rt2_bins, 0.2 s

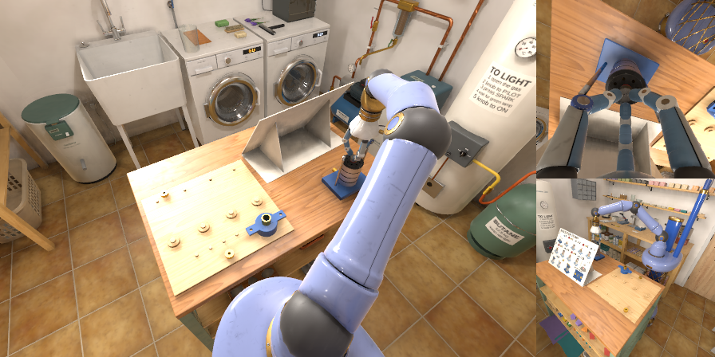R 431 -450 153, 1 1 -100, 6 100 1, 14, tips 0 -15 147, 12 7 147, -13 7 147. Base. Head -29 49. Camera 9 113 755, 58 -32 -75, -48 -88 0

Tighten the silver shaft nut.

0 127 128 128 127 127 189 230 128 128 128 128 128 128 128 128 128 128 128 128 128 128
